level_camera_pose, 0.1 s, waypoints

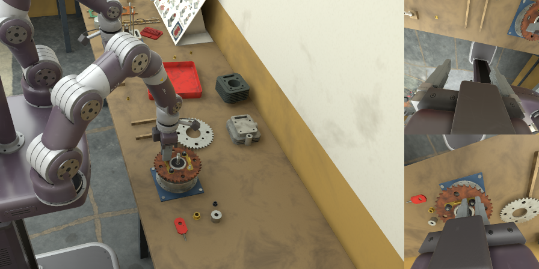R -26 1089 1032, -1 100 -1, -25 0 97, 18. L -213 892 1213, 0 100 1, 32 0 -95, 94. Base. Camera 1199, 6 69 72, 100 -9 0
R493772508499600499475500597018 L447723553500600501532500405094 B500500500

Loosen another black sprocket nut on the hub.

R493771508500600500477500597018 L447723553500600500532500405094
